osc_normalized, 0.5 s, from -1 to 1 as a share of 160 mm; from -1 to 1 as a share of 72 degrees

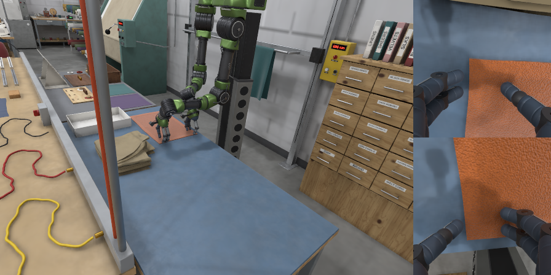R 255 182 27, 1 -3 -100, 32 -95 4, 46, tips 0 -32 145, 12 31 147, -12 31 146. L 457 251 27, 0 0 -100, 32 -95 0, 46, tips 0 32 145, 12 -31 147, -12 -31 147. Base. Camera 677 1522 737, -33 -82 -47, -94 33 8

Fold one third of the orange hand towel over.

[0.002, -0.002, -0.046, 0.000, 0.000, 0.000, 0.27, 0.000, 0.000, 0.000, 0.000, 0.000, 0.000, 0.000, 0.000, 0.000, 0.001, -0.001, -0.042, 0.000, 0.000, 0.000, 0.28, 0.000, 0.000, 0.000, 0.000, 0.000, 0.000, 0.000, 0.000, 0.000, 0.000, 0.000, 0.000]
